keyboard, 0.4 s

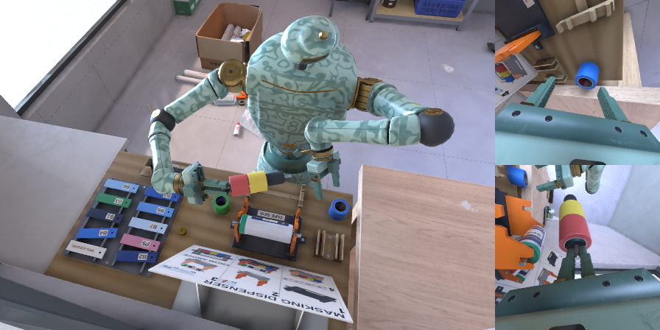R -91 746 435, 94 -23 -26, -8 -87 48, 11. L 238 854 487, 22 84 -49, 73 19 66, 80. Base. Camera 956, -3 82 57, 100 3 0

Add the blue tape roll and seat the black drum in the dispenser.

R> x11 L> d18 f28 w4 k6 e10 l11
